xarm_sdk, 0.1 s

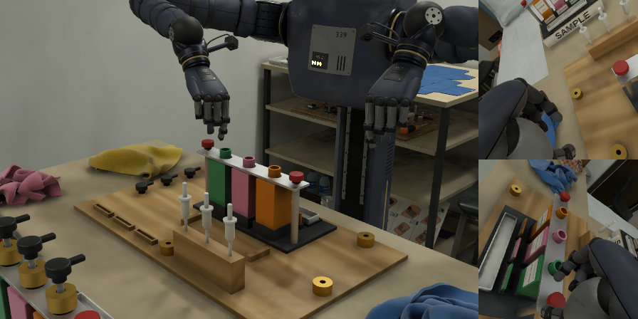R 508 -51 979, 2 2 -100, 41 91 3, 19, tips 15 23 124, 16 71 125, 7 43 74, -10 40 66, -22 39 59. L 491 312 1030, 0 -1 -100, -100 3 0, 18, tips 15 -24 124, 15 -70 125, 6 -43 73, -10 -40 65, -21 -39 59. Base. Camera 1445 732 1371, -74 -57 -35, -61 79 0
right.set_servo_cartesian([507.9, -51.3, 979.2, 178.5, 0.4, 156.1])
right.set_gripper_position(170)
right.move_thumb(14.9, 23.0, 124.4)
right.move_index(15.6, 70.8, 125.5)
right.move_middle(6.5, 43.5, 73.9)
right.move_ring(-10.1, 40.3, 66.0)
right.move_little(-21.6, 38.8, 59.3)
left.set_servo_cartesian([490.6, 311.8, 1029.7, 180.0, -0.3, -91.8])
left.set_gripper_position(159)
left.move_thumb(15.3, -23.8, 124.0)
left.move_index(15.3, -70.3, 125.0)
left.move_middle(6.4, -43.1, 73.4)
left.move_ring(-10.2, -40.4, 65.3)
left.move_little(-21.1, -38.7, 58.8)
base.move(0.0, 0.0, 0.0)

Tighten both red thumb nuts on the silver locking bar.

right.set_servo_cartesian([508.7, -52.0, 985.0, 178.4, 0.4, 156.0])
right.set_gripper_position(192)
right.move_thumb(15.0, 20.8, 124.3)
right.move_index(15.5, 72.5, 125.4)
right.move_middle(6.5, 43.4, 74.0)
right.move_ring(-10.4, 40.0, 65.9)
right.move_little(-21.3, 38.7, 59.1)
left.set_servo_cartesian([509.0, 283.2, 1024.5, 179.7, 0.1, -72.8])
left.move_thumb(15.3, -20.8, 124.0)
left.move_index(15.3, -72.3, 125.0)
left.move_middle(6.4, -43.1, 74.4)
left.move_ring(-10.2, -40.4, 66.2)
left.move_little(-21.1, -39.2, 59.0)
